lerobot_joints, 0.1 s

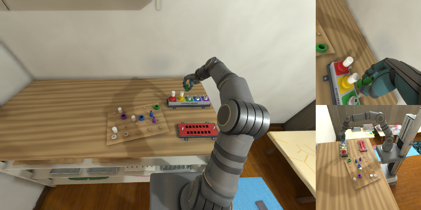R joints 26 27 18 74 22 53 -52, 589 -38 144, 1 3 -100, 86 51 2, 13, tips 13 25 105, 20 51 105, 5 51 105. Torso joints 450. Base. Camera 20 156 583, 70 -2 -72, -3 -100 0
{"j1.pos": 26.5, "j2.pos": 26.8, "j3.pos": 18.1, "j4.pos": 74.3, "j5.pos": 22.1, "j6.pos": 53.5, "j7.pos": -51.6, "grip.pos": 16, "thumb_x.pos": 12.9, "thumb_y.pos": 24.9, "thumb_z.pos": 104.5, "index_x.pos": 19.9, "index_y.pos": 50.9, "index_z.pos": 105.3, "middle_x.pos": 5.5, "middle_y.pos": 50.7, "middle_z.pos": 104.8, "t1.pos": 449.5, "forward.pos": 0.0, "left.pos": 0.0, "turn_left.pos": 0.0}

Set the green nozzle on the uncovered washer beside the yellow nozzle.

{"j1.pos": 28.9, "j2.pos": 30.3, "j3.pos": 17.2, "j4.pos": 74.9, "j5.pos": 23.1, "j6.pos": 50.0, "j7.pos": -54.2, "grip.pos": 0, "thumb_x.pos": 14.9, "thumb_y.pos": 38.9, "thumb_z.pos": 99.5, "index_x.pos": 19.0, "index_y.pos": 44.1, "index_z.pos": 103.4, "middle_x.pos": 5.2, "middle_y.pos": 44.9, "middle_z.pos": 102.4, "t1.pos": 449.5, "forward.pos": 0.1, "left.pos": -0.1, "turn_left.pos": 0.0}
